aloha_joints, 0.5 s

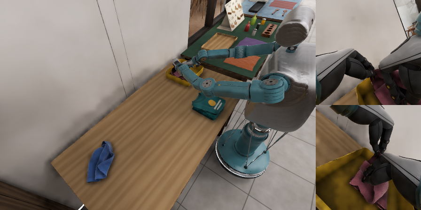R joints 71 6 -64 54 35 -48 43, 694 -10 847, 10 20 -97, 98 16 13, 1, tips 15 36 126, 22 52 126, 4 51 125. L joints 76 9 -69 42 74 -12 6, 760 10 913, 37 -48 -79, -82 23 -53, 0, tips 16 -38 126, 23 -52 126, 4 -50 126. Torso joints 267. Base. Camera 126 972 1719, 45 -49 -75, -78 -62 -7
[1.321, 0.149, -1.213, 0.730, 1.299, -0.212, 0.106, 0.00, 0.016, -0.038, 0.126, 0.023, -0.052, 0.126, 0.004, -0.050, 0.126, 1.243, 0.107, -1.112, 0.945, 0.614, -0.841, 0.742, 0.01, 0.015, 0.036, 0.126, 0.022, 0.052, 0.126, 0.004, 0.051, 0.125, 0.267, 0.000, 0.000, 0.000]

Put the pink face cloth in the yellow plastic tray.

[1.308, 0.153, -1.200, 0.741, 1.246, -0.161, 0.126, 0.00, 0.017, -0.054, 0.120, 0.020, -0.041, 0.122, 0.005, -0.045, 0.123, 1.241, 0.118, -1.110, 0.977, 0.569, -0.837, 0.780, 0.00, 0.016, 0.052, 0.120, 0.021, 0.041, 0.122, 0.004, 0.048, 0.123, 0.267, 0.000, 0.000, 0.000]
